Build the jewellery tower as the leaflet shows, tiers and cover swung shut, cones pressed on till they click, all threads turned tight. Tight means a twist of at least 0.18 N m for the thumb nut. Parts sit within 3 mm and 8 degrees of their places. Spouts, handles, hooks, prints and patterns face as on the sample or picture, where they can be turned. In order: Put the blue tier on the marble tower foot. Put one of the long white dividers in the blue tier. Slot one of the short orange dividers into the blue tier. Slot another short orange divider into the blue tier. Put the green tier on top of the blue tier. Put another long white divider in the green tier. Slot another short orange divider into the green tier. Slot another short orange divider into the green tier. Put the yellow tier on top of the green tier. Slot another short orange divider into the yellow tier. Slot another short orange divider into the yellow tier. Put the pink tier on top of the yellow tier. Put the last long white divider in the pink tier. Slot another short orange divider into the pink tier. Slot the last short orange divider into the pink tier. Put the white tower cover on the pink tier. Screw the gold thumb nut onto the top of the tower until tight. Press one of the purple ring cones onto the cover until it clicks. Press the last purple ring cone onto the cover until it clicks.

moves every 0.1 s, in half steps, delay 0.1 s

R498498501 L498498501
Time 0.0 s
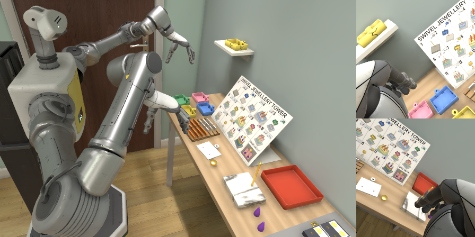C535 R497610398500600500598500520104t509490633i525612635m507613635r489613631e456594315 L511607530500600500402500480104t509510633i525388635m507387635r489387631e439593592

R498496501 L498496501
R498490501e503492501 L496490501e502492499
R496480500e503482501 L496480501e502482499
R496470500e503474501 L496470500e502472499
R496462501e503466501 L497462499e502466499
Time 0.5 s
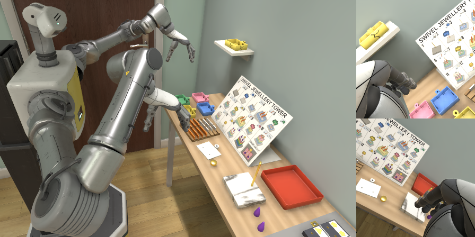C535 R497607398500600500598500520104t509490633i525612635m507613635r489613631e456592315 L511604530500600500402500480104t509510633i525388635m507387635r489387631e439591592

R498452501e506460504 L498454501e503460497
R498448501e508460503 L498448501e503458497
R498454501e506464504 L496454501e504462499
R498462501e505466502 L496462501e502466499
R498464501e503466501 L498462501e502466499
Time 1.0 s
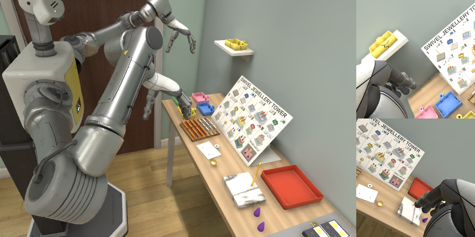C535 R497596398500600500598500520104t509490633i525612635m507613635r489613631e456581315 L511592530500600500402500480104t509510633i525388635m507387635r489387631e439580592

R496466501e503468501 L498464501e502468499
R496466500e504470500 L498466501e502470499
R497460499e504464500 L498462501e502464499
R498452501e505456502 L498452501e502456499
R496454501e503456503 L496454500e502458499
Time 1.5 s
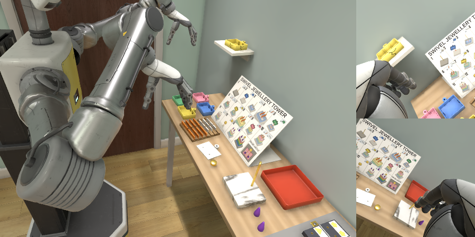C535 R497586398500600500598500520104t509490633i525612635m507613635r489613631e456572315 L511582530500600500402500480104t509510633i525388635m507387635r489387631e439571592

R496458501e503462501 L496458501e502462499
R497460499e503466501 L496462501e502464499
R498460501e505464502 L498460501e502464499
R498460501e505464502 L498460501e502464499
R496460501e503464501 L498460501e502464499
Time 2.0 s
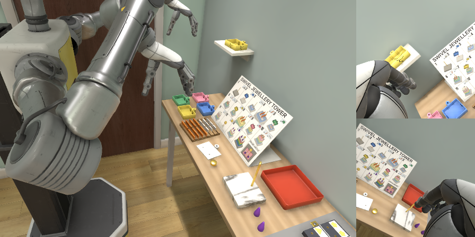C535 R497575398500600500598500520104t509490633i525612635m507613635r489613631e456561315 L511571530500600500402500480104t509510633i525388635m507387635r489387631e439559592

R496464500e503468501 L496464501e502468499
R497462499e505466502 L496462500e502466499
R498458501e505462502 L496458500e502462499
R496460501e503462503 L498460501e502462499
R496464501e503468501 L498464501e503466501
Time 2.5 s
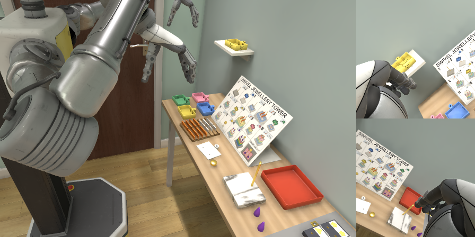C535 R497564398500600500598500520104t509490633i525612635m507613635r489613631e456550315 L511561530500600500402500480104t509510633i525388635m507387635r489387631e439549592

R498460501e505464502 L496460501e504464499
R498454501e505460502 L496456501e502460499
R496456500e503460503 L496456501e502460499
R496460500e503462501 L496458501e504462499
R496460501e503460501 L497458499e502462499
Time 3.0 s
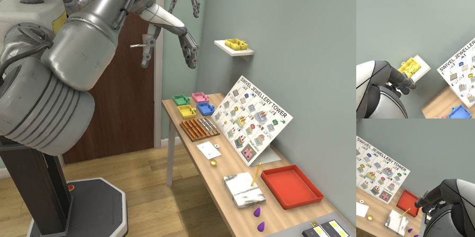C535 R497554398500600500598500520104t509490633i525612635m507613635r489613631e456540315 L511550530500600500402500480104t509510633i525388635m507387635r489387631e439539592

R498462501e503464501 L497462499e502464499
R498468501e503470501 L496470501e502470499
R498478501e502478499 L496480501e501478502
L498490501
R496496500
